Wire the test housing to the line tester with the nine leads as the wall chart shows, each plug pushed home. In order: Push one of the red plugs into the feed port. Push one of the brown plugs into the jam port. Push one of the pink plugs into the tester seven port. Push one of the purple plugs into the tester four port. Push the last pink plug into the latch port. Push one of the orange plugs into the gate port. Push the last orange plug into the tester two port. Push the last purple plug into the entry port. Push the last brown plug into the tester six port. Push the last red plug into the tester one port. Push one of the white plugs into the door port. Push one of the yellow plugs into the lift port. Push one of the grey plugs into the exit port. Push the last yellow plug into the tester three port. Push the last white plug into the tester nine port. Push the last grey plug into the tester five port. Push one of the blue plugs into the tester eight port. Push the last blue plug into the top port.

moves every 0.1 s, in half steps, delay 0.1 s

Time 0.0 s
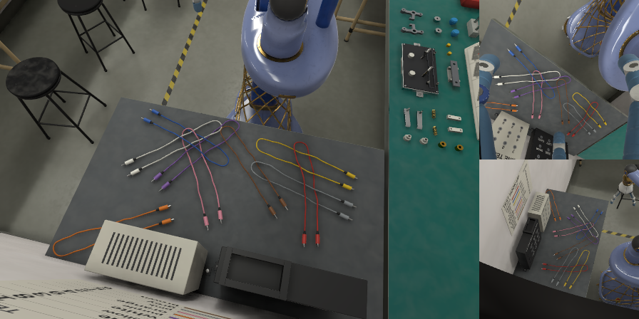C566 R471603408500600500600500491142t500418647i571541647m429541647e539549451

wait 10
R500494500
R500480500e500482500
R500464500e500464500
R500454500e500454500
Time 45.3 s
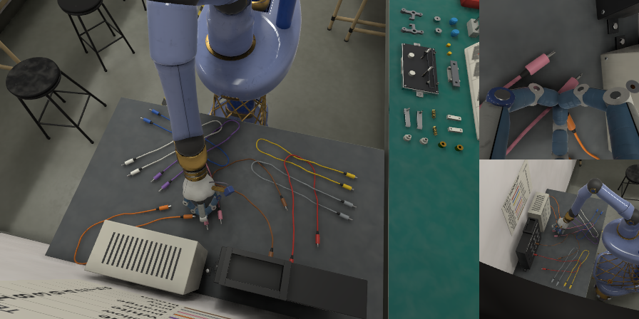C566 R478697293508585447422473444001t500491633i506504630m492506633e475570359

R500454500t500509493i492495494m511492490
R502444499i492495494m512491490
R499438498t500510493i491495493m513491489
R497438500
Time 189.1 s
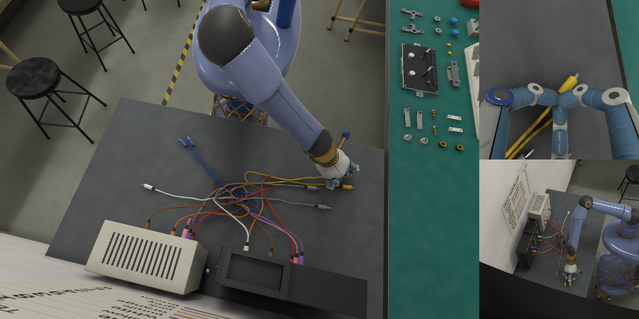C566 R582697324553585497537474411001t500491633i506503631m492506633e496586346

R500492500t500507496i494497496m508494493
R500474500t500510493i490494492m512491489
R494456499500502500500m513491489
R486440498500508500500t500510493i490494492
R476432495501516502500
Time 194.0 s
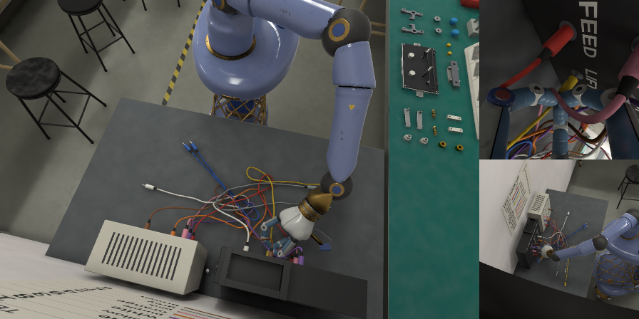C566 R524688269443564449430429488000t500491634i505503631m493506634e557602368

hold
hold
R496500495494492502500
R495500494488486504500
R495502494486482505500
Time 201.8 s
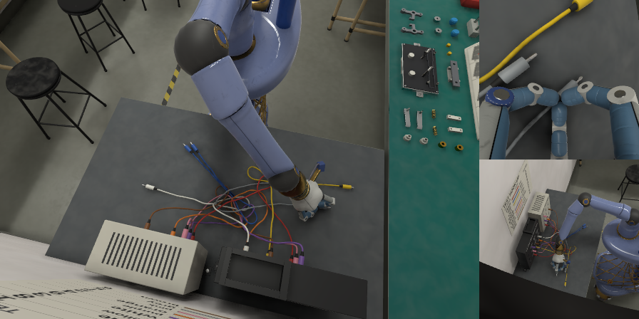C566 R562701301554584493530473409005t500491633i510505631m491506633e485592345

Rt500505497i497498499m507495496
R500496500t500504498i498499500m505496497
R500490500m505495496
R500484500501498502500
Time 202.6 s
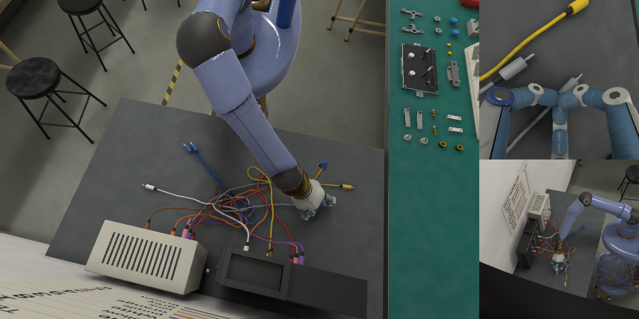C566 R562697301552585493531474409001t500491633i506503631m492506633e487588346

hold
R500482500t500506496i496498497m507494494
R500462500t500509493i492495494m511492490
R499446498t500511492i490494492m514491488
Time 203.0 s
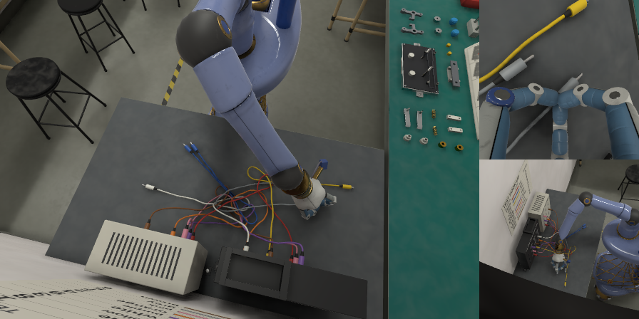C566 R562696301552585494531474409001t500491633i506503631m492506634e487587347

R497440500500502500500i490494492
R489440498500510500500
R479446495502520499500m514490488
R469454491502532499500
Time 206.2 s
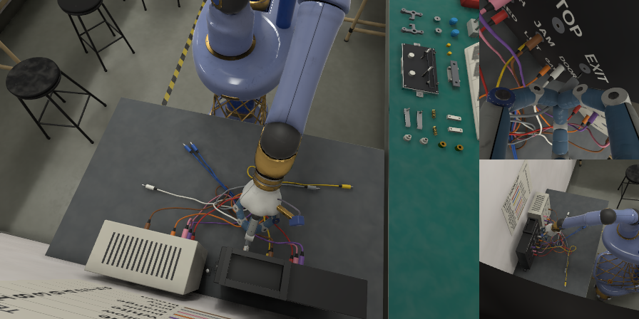C566 R509660275482582446405471489000t500492633i505503631m493506634e537564375

R497498492
R497500492
R499500491
R500500493
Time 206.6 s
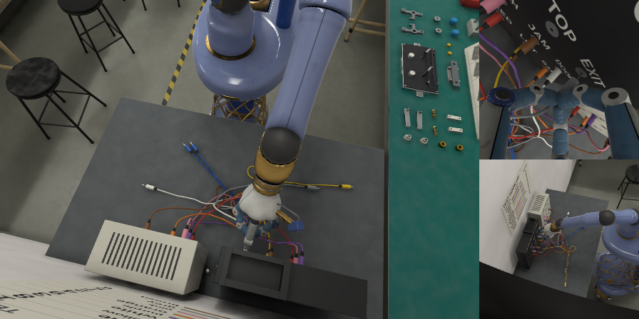C566 R509660273481582446405471489000t500492633i505503631m493506634e538565373

R499498496i489493491m515489486
Rt500514490i487492489m517488484
Rt500515488i486492487m518488482
Ri485491486m519487481
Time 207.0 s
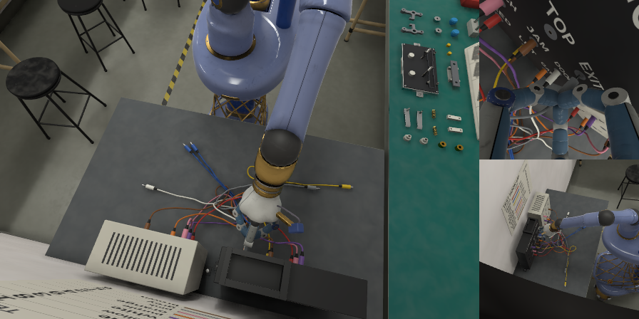C566 R509660273481582446405471489000t500492634i505503631m493506634e538566373

hold
R498500497488496504500
R498500497476494508500
R496500498471494508500t500514489i486492488m517488483
R497498500471494508500t500512491i489494491m514490487
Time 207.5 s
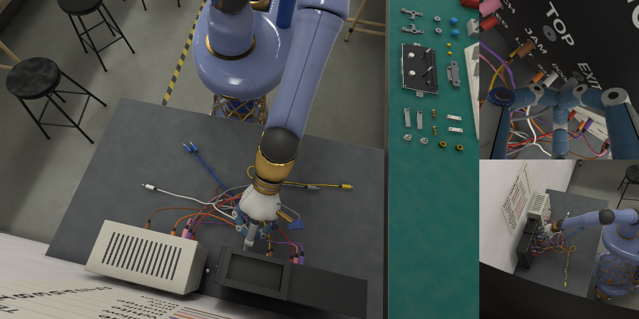C566 R509660272480577439406468490000t500492634i505503631m493506634e536564374

R498498494481494504500m515489486
R498498487i489493490
R496498481t500514490i487492489m517489484
R497498480t500515488i486492487m519488482
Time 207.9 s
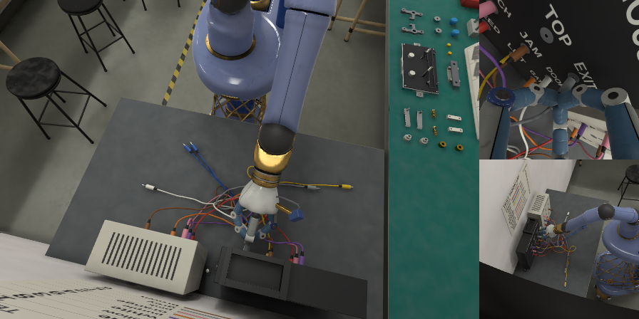C566 R508660271480567429407463491000t500491633i505503631m492506634e530561372

R495500484t500516488i485491486m519487481
hold
hold
R499500491t500513489i487493488m517489483
R499500496t500503495i497498495m506495491
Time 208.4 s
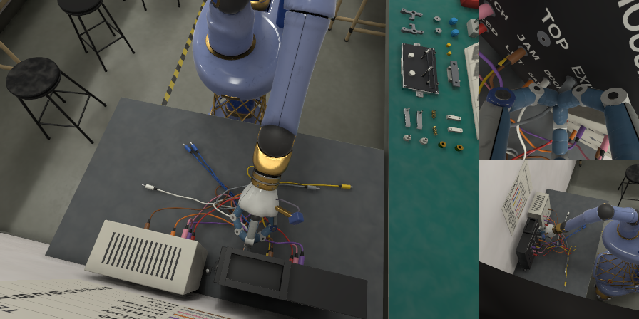C566 R508660270480567429407463491000t500491633i505503631m492506634e530561372

R499500498t500491498i509505500m493502497
R500500500t500486501i514508502m489505499
R501496504t500486503m487506501
R503492508t500493501m492505502
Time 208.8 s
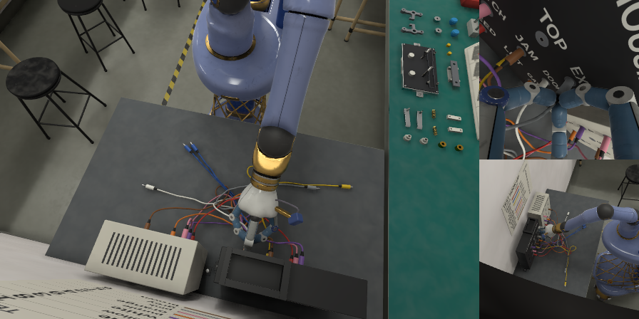C566 R508660270480567428407463491012t500484632i511506630m488507631e530561372

R503488510m497502501
R505484516t500501499
R508474529
R513466538502500499500t500505500i498499500m503499500
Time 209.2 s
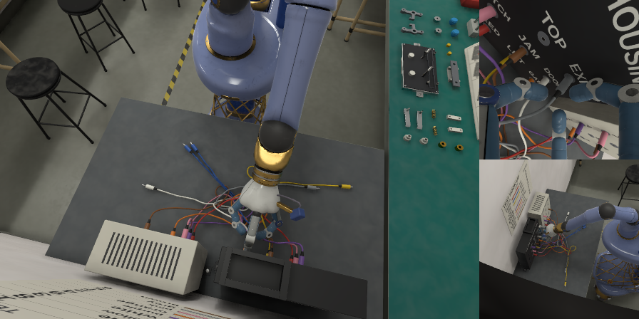C566 R509658272481567428407463491029t500477633i519511632m480511633e530559375

R522470543506500491500t500506500i496498500m505497500
R529482543511498482500i496498500
R537498540517496475500t500503500i496498500m504497500
R544508537523496473500t500502498i495497497m505497497
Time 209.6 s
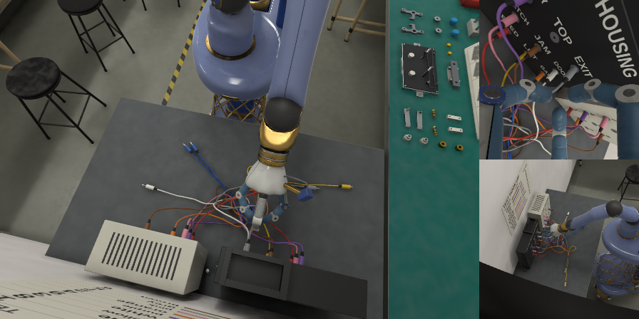C566 R514652281486571431405470489020t500483633i516509633m484509633e529552384

R551518532529498472500t500501500i498499500m502499500
R557526530530500470500t500503498i496498497m505498497
R558532529532500472500t500506496i492495495m508495494
R561534530532500476500t500500501i501500501m499501501
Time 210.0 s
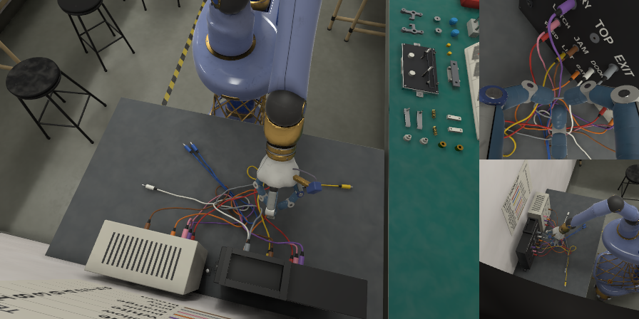C566 R525656289503583445402493484013t500485632i512507631m488507632e524550384

R564534530532502479500i503502503m496502503
R565534532530504483500t500496503
R564534533527504486500
R565536534522504486500
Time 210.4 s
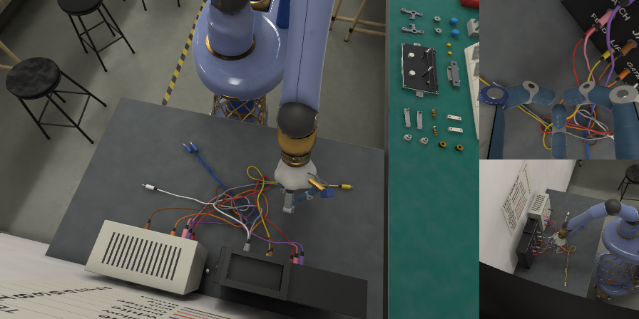C566 R539663296515592464402511486013t500485633i512507632m488507632e528554381

R566536536518506487500
R566536536515506484500
R565536534514506482500
R565536534513504481500
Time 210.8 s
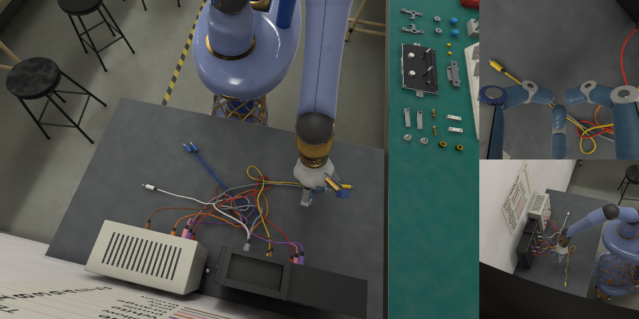C566 R555672305525594478403524494015t500485633i513508632m487508633e533559377

R565536534512504479500
R564534533512506476500
R562534534516504474500
R558536532517502473500
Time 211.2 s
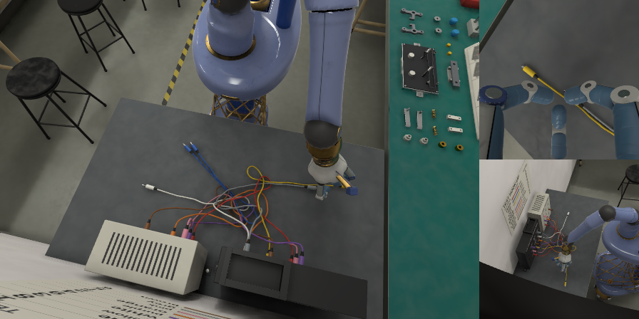C566 R568679311537592484407537499015t500485633i513508632m487508633e532561374

R550542528518502477500
R539550519514502482500
R521552512509500489500
R508546504
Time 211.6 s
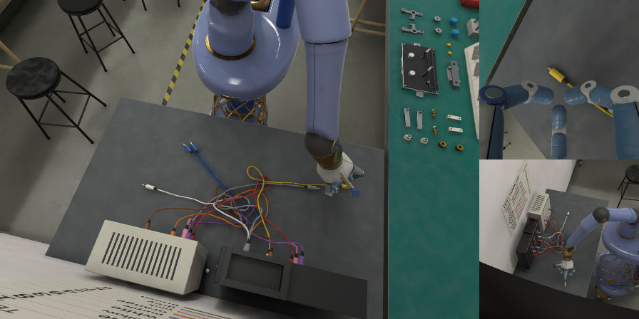C566 R580688317551586494414551506015t500485633i513508632m487508633e531569365

R501526502
hold
R498500501
hold
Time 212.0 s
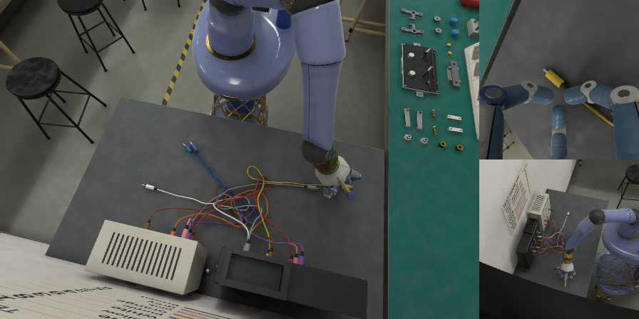C566 R581695318553585496415553507015t500485633i513508632m487508633e530574361

hold
R502502499
R505506496
R506508495500500497500
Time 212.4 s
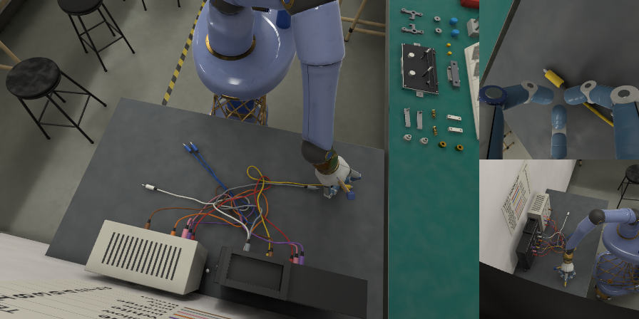C566 R581695318553585496415553507015t500485633i513508632m487508633e530574361

R508508497
R506508498
R506510498
R505510496
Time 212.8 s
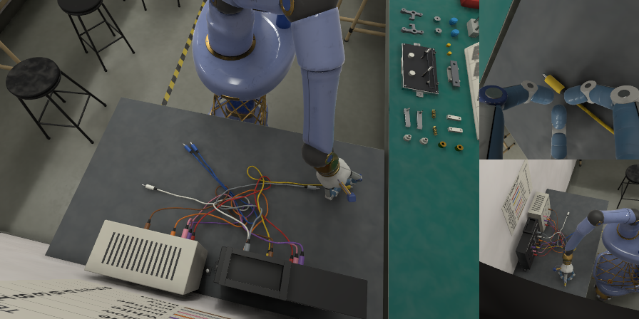C566 R583697317554584496416554507015t500485633i513508632m487508633e531576360

R505508496499498498500
R503508498
R502510499
R500510500
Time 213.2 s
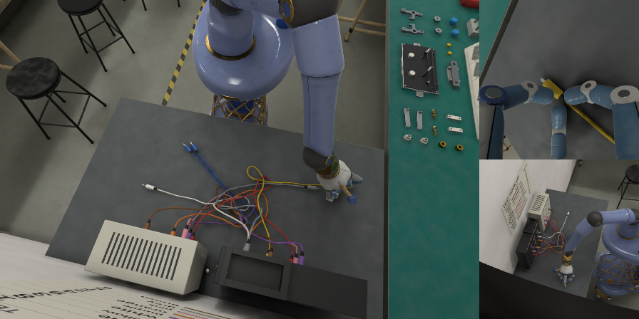C566 R584699316554584496416554506015t500485633i513508632m487508633e531578359

R500510500
R500510500
R500498500
hold
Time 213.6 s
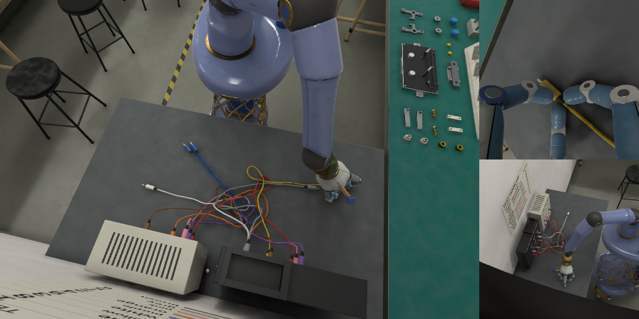C566 R584700316554584496416554506014t500484633i513507632m487507632e531579358

hold
hold
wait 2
R500502500t500505500i496498500m504498500
R500504500
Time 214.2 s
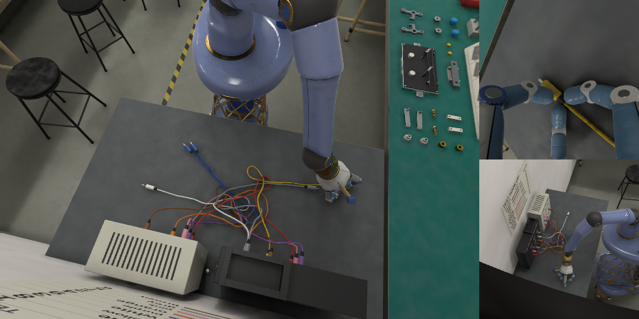C566 R584700316554584496416554506015t500484633i513508632m487507633e531579358

R500504500t500503500i496498500m505498500
Rt500499500i496497500m505497500
Ri496497500m502499500
Rt500501500i499500500
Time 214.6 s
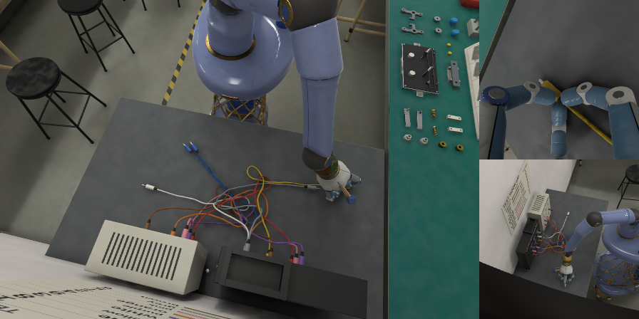C566 R584700316555584496417555506007t500486633i509505633m491505633e531579358

R500500500t500504499i497499497m504499497
R500492500501500502500t500505498i496498496m506498496
R500486500i495497496
R502482499500500503500t500504498i494497495m507497495
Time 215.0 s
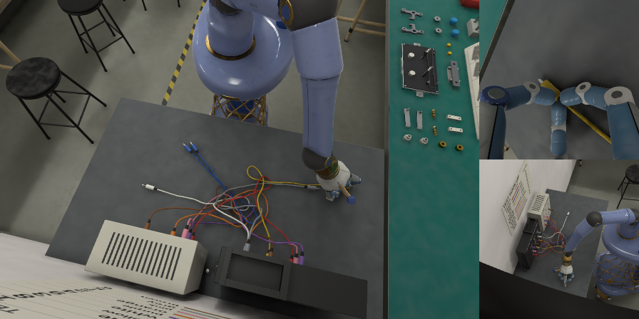C566 R584699316554584496416554506005t500489632i509504633m491504633e531578359

R500486500i494498496m506497496
R500494500
Ri493498496m506498496
hold
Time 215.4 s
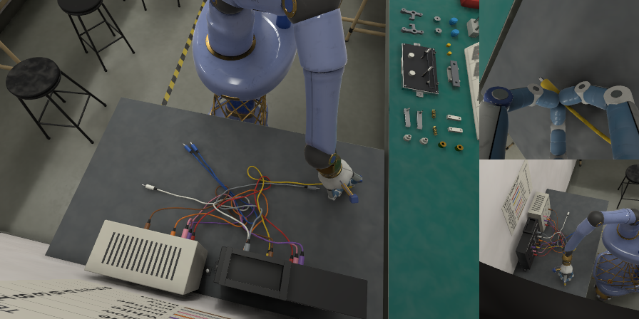C566 R584697316553585496416553506003t500491630i509503633m491503633e532577360

R500496500t500502499i492497495m508497495
R500482500t500504498i489496492m511495492
R498464501500502500500t500505497i488495491m512495491
R490448507500506500500i487495491m513495491
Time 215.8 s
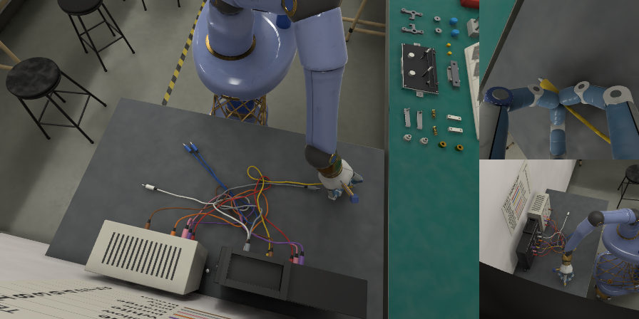C566 R584695316553585496416553506002t500492630i509503633m491503633e532576361

R481436511500508500500t500505497i486495490m513494490
R467430516501514502500t500506497i486494489m514494489
R454430521501520502500t500506496i485494488m515493488
R440440519500524497500t500507496i484493488m516493488
